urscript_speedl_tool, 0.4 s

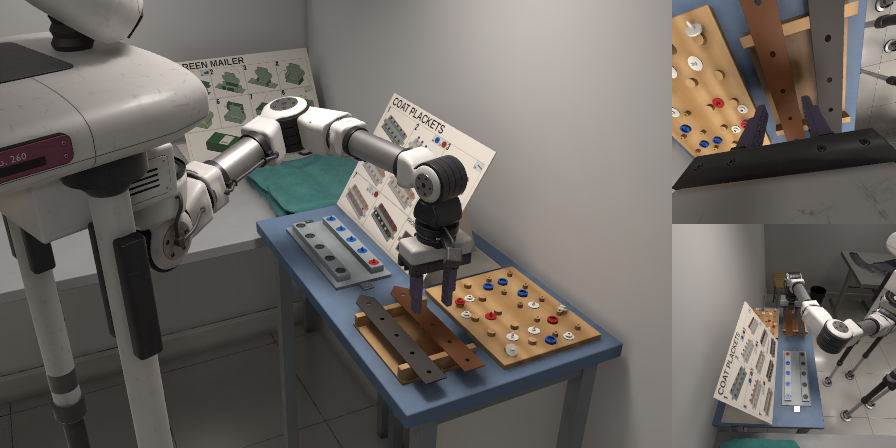R 155 670 1010, -1 100 -1, -92 -1 -39, 48. Camera 741, 0 46 89, 100 1 0

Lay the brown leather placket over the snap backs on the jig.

speedl(in_tool([0.016, -0.001, 0.038, 0.01, 0.00, -0.02]), a=5)
rq_move(144)
